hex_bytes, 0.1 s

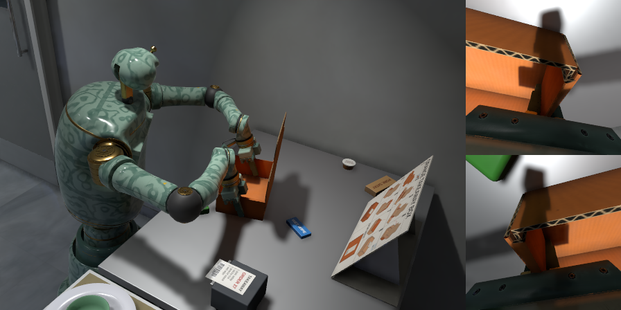R 86 960 1147, 35 93 -8, 23 0 97, 9. L 145 954 1384, 37 92 -9, 23 0 97, 10. Base. Camera 980, 3 54 84, 100 -6 0

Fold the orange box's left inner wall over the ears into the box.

800800800800800800FFF8187FE83A800800800EDE800800800
